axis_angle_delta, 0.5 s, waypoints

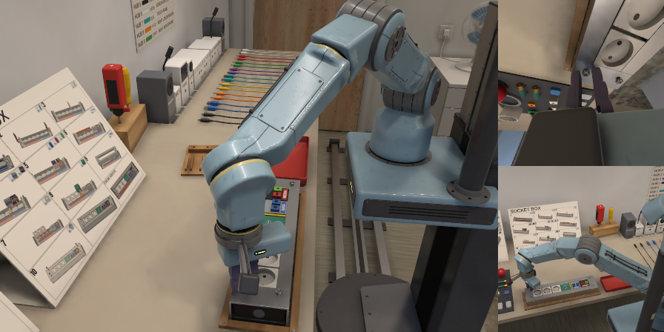R 402 560 913, 0 1 -100, -88 -48 0, 15. Base. Camera 332 1052 1405, 10 -86 -50, -99 -12 1

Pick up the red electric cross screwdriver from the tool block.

position: 1.9 -2.8 4.4; rotation: 0.47 0.22 -0.86 7.0; gripper: 5.5
base: 0.0 0.0 0.0
